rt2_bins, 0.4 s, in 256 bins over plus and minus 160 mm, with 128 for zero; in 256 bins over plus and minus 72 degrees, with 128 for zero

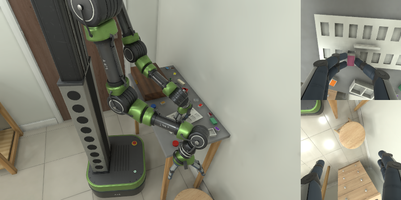R 399 -466 887, 20 -16 -97, 98 2 20, 126, tips 0 -75 146, 12 74 147, -12 74 147. L 457 -114 838, -5 -2 -100, 90 43 -5, 14, tips 0 16 145, 12 -16 147, -12 -15 147. Base. Camera 192 -831 1700, 7 73 -68, 100 -8 2

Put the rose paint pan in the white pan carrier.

0 128 128 128 128 128 128 0 128 128 128 128 128 128 128 128 128 128 128 121 128 128 128 255 128 128 128 128 128 128 128 128 128 128 128 128
